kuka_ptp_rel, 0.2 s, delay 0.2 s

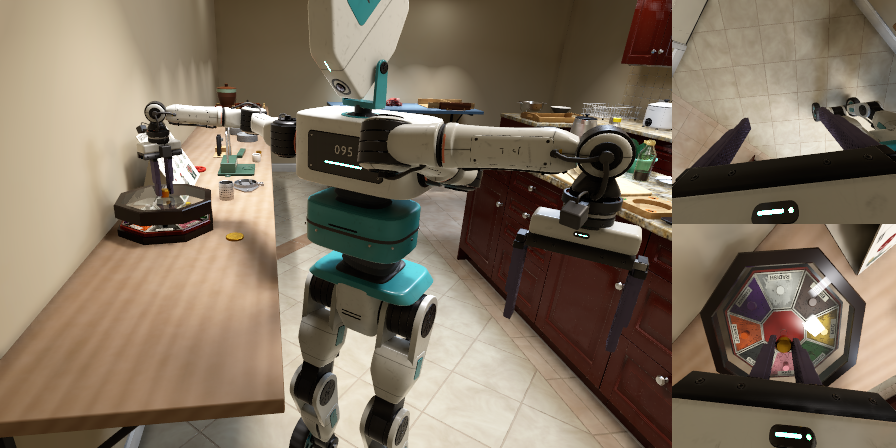R joints 91 123 -86 84 -91 95 -121, 115 -716 126, 0 0 -100, -99 14 0, 29. L joints 106 -11 83 106 72 95 83, 330 500 221, 0 0 -100, 0 -100 0, 128. Torso joints 396. Base. Camera 977 511 587, -78 -50 -37, -55 84 4

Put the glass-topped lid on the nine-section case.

R: PTP_REL {A1 0.25, A2 0.06, A3 -2.44, A4 0.17, A5 0.09, A6 -2.23, A7 0.13}
R: GRIP(19.2)
